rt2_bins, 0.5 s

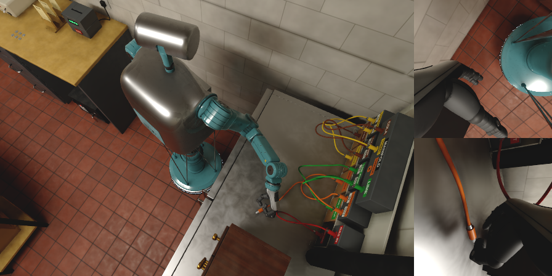R -64 -605 1088, -61 20 -77, -32 -95 0, 12, tips 17 28 106, 18 66 107, 6 43 74. L 93 230 657, -75 -4 -66, -65 -16 75, 96, tips 15 12 123, 21 -106 124, 4 -106 125. Base. Camera -298 -560 2282, 25 30 -92, 70 -71 -5

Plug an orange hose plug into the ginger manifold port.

0 127 126 109 128 128 128 223 128 128 128 128 128 128 128 128 128 128 128 128 128 128 128 0 128 128 128 128 128 128 128 128 128 128 128 128
